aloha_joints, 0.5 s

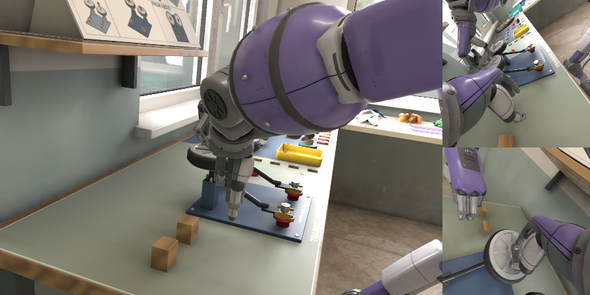R joints 86 23 -74 111 41 -72 37, 459 72 146, 1 -1 -100, 71 71 0, 8, tips 18 30 107, 18 62 108, 6 44 65, -10 42 58. L joints 69 80 -67 120 98 -44 -48, 365 230 103, 0 0 -100, -26 96 0, 45, tips 15 -17 125, 24 -77 125, 7 -77 125, -10 -40 66. Torso joints 414. Base. Camera 231 756 349, 29 -92 -27, -94 -33 10
[1.204, 1.394, -1.173, 2.099, 1.710, -0.767, -0.845, 0.47, 0.015, -0.017, 0.125, 0.024, -0.077, 0.125, 0.007, -0.077, 0.125, -0.010, -0.040, 0.066, 1.492, 0.402, -1.299, 1.942, 0.708, -1.255, 0.651, 0.08, 0.018, 0.030, 0.107, 0.018, 0.062, 0.108, 0.006, 0.044, 0.065, -0.010, 0.042, 0.058, 0.414, 0.000, 0.000, 0.000]

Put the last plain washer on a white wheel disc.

[1.204, 1.394, -1.173, 2.099, 1.709, -0.767, -0.844, 0.47, 0.015, -0.017, 0.125, 0.024, -0.077, 0.125, 0.007, -0.077, 0.125, -0.010, -0.040, 0.065, 1.532, 0.432, -1.265, 1.988, 0.788, -1.281, 0.610, 0.20, 0.017, 0.023, 0.107, 0.017, 0.071, 0.108, 0.006, 0.044, 0.070, -0.010, 0.041, 0.062, 0.414, 0.000, 0.000, 0.000]
